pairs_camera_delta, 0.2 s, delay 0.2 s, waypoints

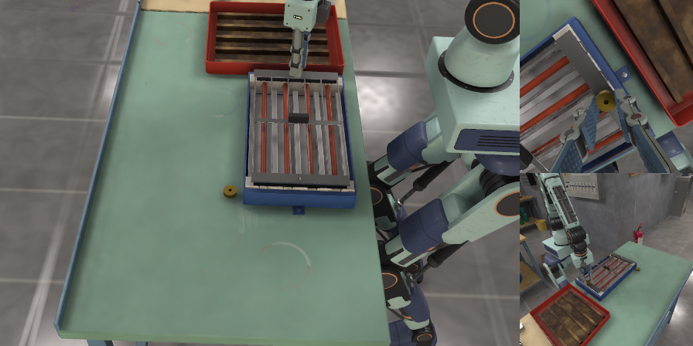R 86 -244 1365, -4 66 75, 34 -70 63, 24. Base. Camera 941, 4 -66 -75

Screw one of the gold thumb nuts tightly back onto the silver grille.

position x=-1 y=+0 z=+1 rotation rx=-2.3 ry=+37.3 rz=+42.3 grip=-11 | base forward=+0 left=+0 turn_left=+0.0
